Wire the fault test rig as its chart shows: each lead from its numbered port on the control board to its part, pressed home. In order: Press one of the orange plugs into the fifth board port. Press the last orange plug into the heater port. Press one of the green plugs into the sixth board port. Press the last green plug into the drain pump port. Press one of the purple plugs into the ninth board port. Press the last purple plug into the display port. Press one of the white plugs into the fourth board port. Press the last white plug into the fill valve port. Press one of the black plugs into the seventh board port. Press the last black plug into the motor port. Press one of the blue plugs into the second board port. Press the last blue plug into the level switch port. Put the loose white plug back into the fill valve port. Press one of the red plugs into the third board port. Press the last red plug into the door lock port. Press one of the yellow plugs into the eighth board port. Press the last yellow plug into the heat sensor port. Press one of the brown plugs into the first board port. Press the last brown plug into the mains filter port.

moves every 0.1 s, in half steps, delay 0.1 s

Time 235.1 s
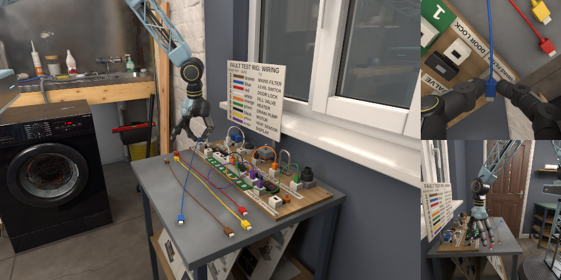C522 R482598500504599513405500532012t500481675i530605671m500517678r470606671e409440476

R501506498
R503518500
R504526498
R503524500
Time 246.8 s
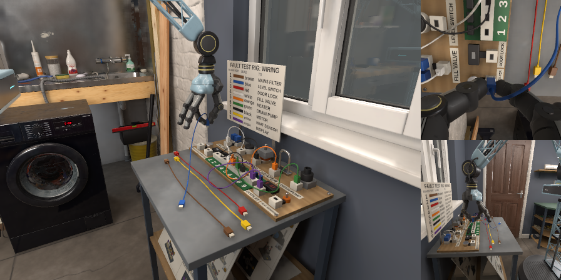C522 R495576487498600499411497455005t500485675i530598675m500514677r470599675e414431467

R547542427
R531568451499500502500
R519582472e545550496
R508574486
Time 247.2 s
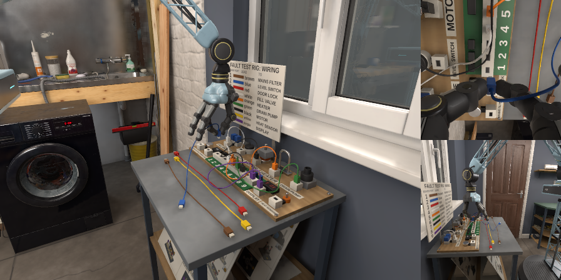C522 R503587474496600498411495455005t500485675i530595676m500514677r470598675e425439464

R504554491500500500500
R501526496
hold
hold
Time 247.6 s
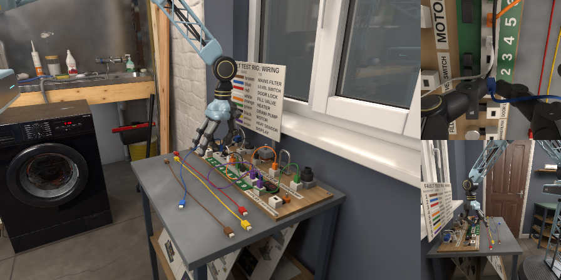C522 R504596472495600498411495455005t500485675i530595677m500514677r470598675e428444464

hold
hold
R502506501497500500500
R502512501
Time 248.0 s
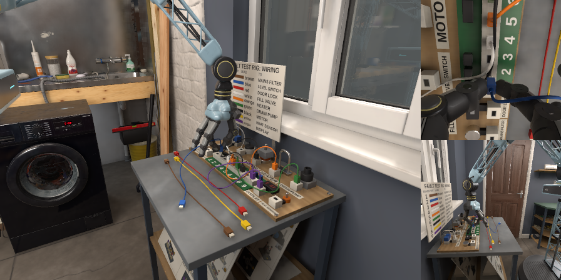C522 R504597472496600497411495455005t500485675i530595677m500514677r470598675e428444464

R502516501497498500500
R501516498
R500518500
R500520500
